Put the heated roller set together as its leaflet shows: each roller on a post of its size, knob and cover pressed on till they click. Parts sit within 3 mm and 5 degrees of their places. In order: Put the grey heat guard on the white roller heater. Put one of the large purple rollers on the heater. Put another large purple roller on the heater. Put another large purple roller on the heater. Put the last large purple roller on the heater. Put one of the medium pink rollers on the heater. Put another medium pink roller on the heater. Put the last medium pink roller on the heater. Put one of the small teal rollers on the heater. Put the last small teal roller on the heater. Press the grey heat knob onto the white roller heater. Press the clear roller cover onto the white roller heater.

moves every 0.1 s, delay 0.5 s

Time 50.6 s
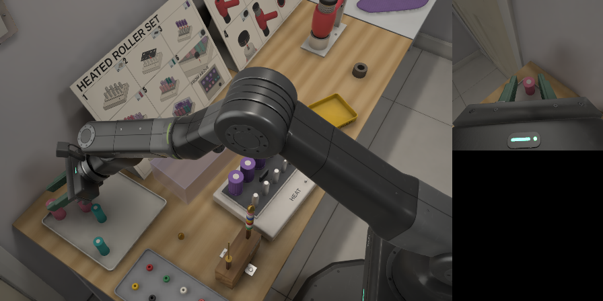C557 R396715357421557478473500596040e507619342

R497507499
R495513498
R494516498
R496515498
R498510499
R500504499500500501500
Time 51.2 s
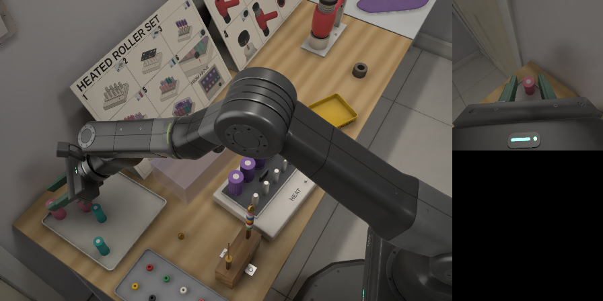C557 R396716358421557478473500596040e507620342

hold
hold
R501499500500500500460
hold
hold
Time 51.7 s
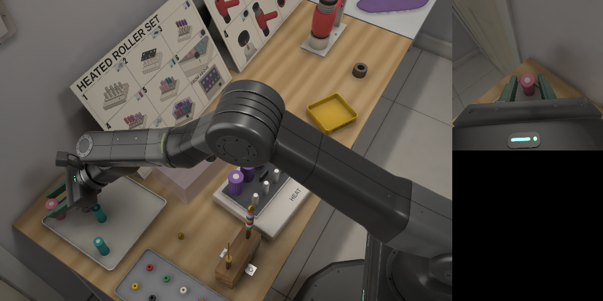C557 R393724357421557478473500596040e504627342

hold
hold
hold
R501498500
R501490500
R501480499
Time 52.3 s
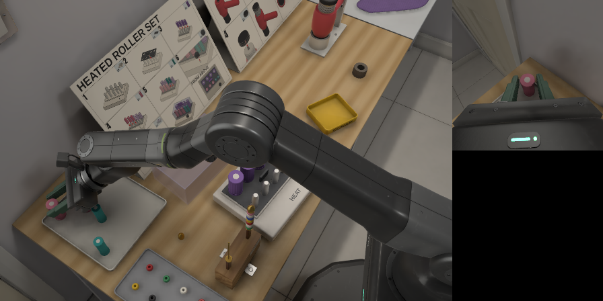C557 R393724357420556478473500596027e504627342

R505465499
R511455499
R523455500500501500500
R534462501500503500500
R542469501500503500500
R547476501500503500500
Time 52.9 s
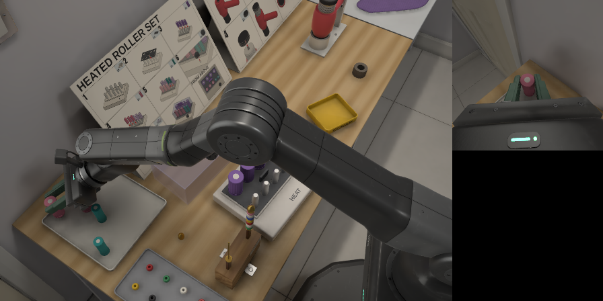C557 R393718357420556478473500596026e506621341

R550482501500503499500
R551486501500503499500
R552490501500503500500
R553493501500503500500
R554494501500503500500
